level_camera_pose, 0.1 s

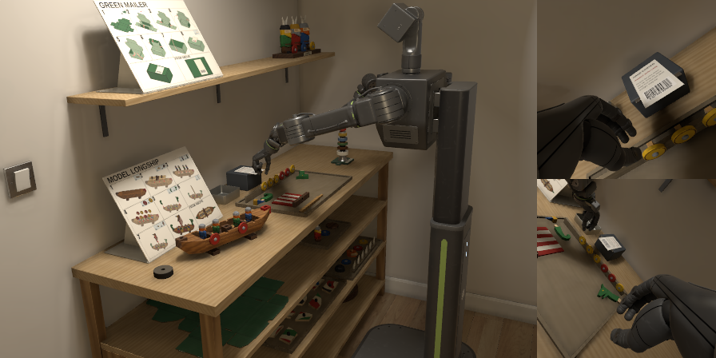R 323 480 2226, 0 100 0, -97 0 25, 18, tips 12 24 105, 20 54 105, 5 55 105, -8 34 55, -18 33 50. L -48 631 2076, 5 100 8, 92 -1 -39, 13, tips 13 -26 105, 20 -52 105, 5 -53 105, -8 -34 56, -18 -33 50. Base. Camera 1574, -1 30 95, 100 4 0
R581620806500600500403500525018t500500500i500500500m500500500r500500500l500500500 L488658769505600508592499461013t500500500i500500500m500500500r500500500l500500500 B500500500

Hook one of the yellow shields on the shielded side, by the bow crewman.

Ri500500501 L488662771497600502588503453014r500500499l499500499
